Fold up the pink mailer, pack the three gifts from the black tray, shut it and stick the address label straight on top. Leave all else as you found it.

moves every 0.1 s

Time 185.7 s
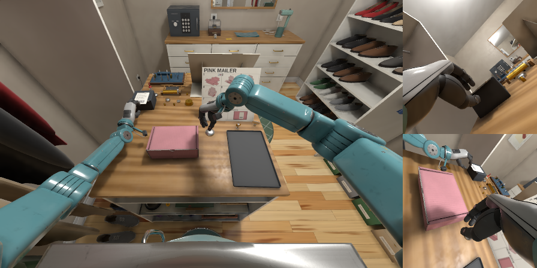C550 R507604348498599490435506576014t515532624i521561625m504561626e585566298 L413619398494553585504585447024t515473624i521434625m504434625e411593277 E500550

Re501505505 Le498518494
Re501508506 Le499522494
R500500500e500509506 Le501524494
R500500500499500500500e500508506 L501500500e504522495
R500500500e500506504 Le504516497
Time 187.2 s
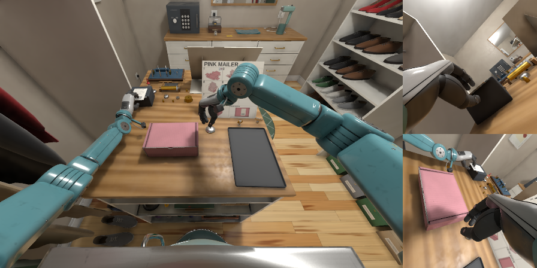C550 R507596345498599489435507576014t515532624i521561625m504561626e586562298 L413611404494553585504585447024t515473624i521434625m504434625e412588282 E500550

hold
hold
Lt500497500i500503500m500502500
Lt500495500i500505500m500505500
Lt500495500i500505500
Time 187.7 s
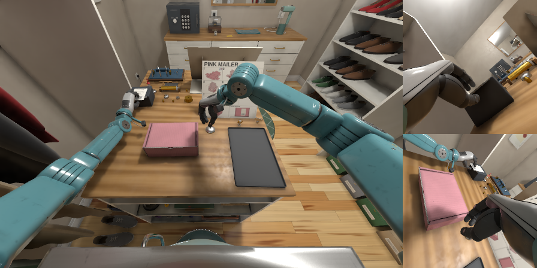C550 R507596345498599489435507576014t515532624i521561625m504561626e586562298 L413611405494553585504585447020t515471624i521436626m504435625e413587283 E500550

Lt500496500i500506500m500505500
Lt500496500i500506500m500505500
Lt500496500i500506500m500505500
Lt500496500i500506500m500505500
Lt500496500i500506500m500505500
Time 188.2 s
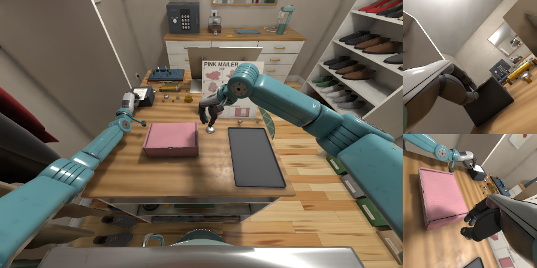C550 R507596345498599489435507576014t515532624i521561625m504561626e586562298 L413611405494553585504585447005t515464624i521444626m504444625e413587283 E500550

Lt500496500i500501499m500505500
Lt500495500i500500499m500505500
Lt500495500m500500499
Lt500498499i500501500m500502499
Lt501494498i500504499m500503498
Lt501492497i499507498m501506498
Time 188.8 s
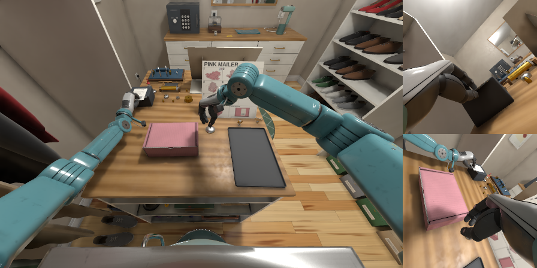C550 R507596345498599489435507576014t515532624i521561625m504561626e586562298 L413610405494553585504585447002t515462625i521445626m504445626e413587283 E500550

Li499505498m501505498
Le504504499
Li500505498e508507498
Lt500491497m500505498
Lt500490496i500506498e510506499
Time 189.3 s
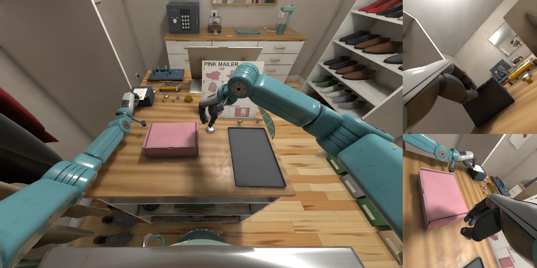C550 R507595345498599489435507576014t515532624i521561625m504561626e586562298 L412610405494553585504585448000t515461624i521447625m504446626e414588283 E500550

hold
Le510505500
hold
Le509504500
L501502500
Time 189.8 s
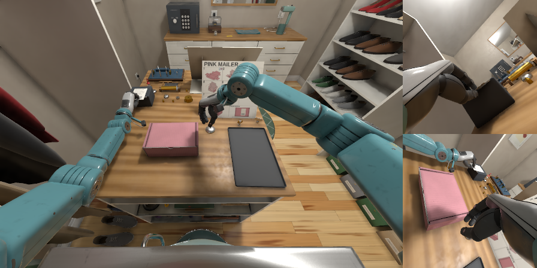C550 R507595345498599489435507576014t515532624i521561625m504561626e586562298 L412610405494552585503585448000t515461624i521447625m504446626e419591282 E500550

Le509504500
hold
L501499499
L501494496
L501489491
